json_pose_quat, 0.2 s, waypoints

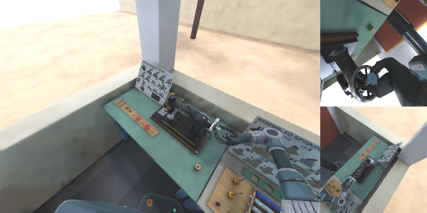R 512 -241 228, 50 86 0, -80 46 -39, 32, tips 14 23 124, 25 69 125, 7 70 125, -10 42 56, -22 42 51. Base. Head 13 49. Camera 130 13 798, 64 15 -75, 22 -98 0
{"arm": {"position": [0.512, -0.241, 0.228], "rotation": [0.670, -0.467, 0.533, 0.223], "gripper": 0.032, "thumb": [0.014, 0.023, 0.124], "index": [0.025, 0.069, 0.125], "middle": [0.007, 0.070, 0.125], "ring": [-0.010, 0.042, 0.056], "little": [-0.022, 0.042, 0.051]}, "base": [0.000, 0.000, 0.000], "head": [0.224, 0.847]}

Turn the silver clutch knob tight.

{"arm": {"position": [0.511, -0.240, 0.226], "rotation": [0.633, -0.387, 0.591, 0.316], "gripper": 0.017, "thumb": [0.018, 0.044, 0.118], "index": [0.023, 0.061, 0.123], "middle": [0.006, 0.061, 0.122], "ring": [-0.010, 0.041, 0.057], "little": [-0.021, 0.042, 0.051]}, "head": [0.222, 0.847]}
